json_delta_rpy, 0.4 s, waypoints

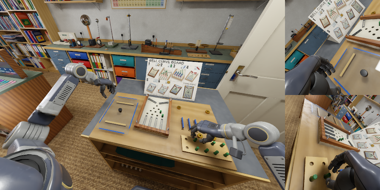R 413 -211 64, 3 5 -100, 56 83 6, 21, tips 15 29 124, 24 65 125, 6 65 126, -10 40 66, -22 39 60. L 551 333 152, 0 0 -100, -91 42 0, 39, tips 15 -20 124, 21 -74 125, 4 -74 125, -12 -74 122, -28 -76 109. Base. Camera 116 18 564, 74 16 -65, 21 -98 0

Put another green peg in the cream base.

{"right": {"position": {"x": 1.2, "y": -0.7, "z": -13.2}, "grip": 0.08, "thumb": {"thumb_x": 0.0, "thumb_y": 4.9, "thumb_z": 0.0}, "index": {"index_x": 0.0, "index_y": -8.4, "index_z": 0.0}, "middle": {"middle_x": 0.0, "middle_y": -8.2, "middle_z": 0.0}, "ring": {"ring_x": 0.0, "ring_y": 0.1, "ring_z": 0.0}, "little": {"little_x": 0.1, "little_y": 0.0, "little_z": 0.1}}, "left": {"position": {"x": 0.0, "y": 0.1, "z": 0.0}, "thumb": {"thumb_x": -0.4, "thumb_y": 0.2, "thumb_z": -0.5}, "index": {"index_x": 0.0, "index_y": -0.2, "index_z": 0.0}, "middle": {"middle_x": 0.0, "middle_y": 0.3, "middle_z": 0.4}, "ring": {"ring_x": 0.0, "ring_y": 0.1, "ring_z": 0.0}, "little": {"little_x": 0.0, "little_y": -0.6, "little_z": -0.1}}, "base": {"forward": -0.1, "left": -0.1, "turn_left": 0.0}}
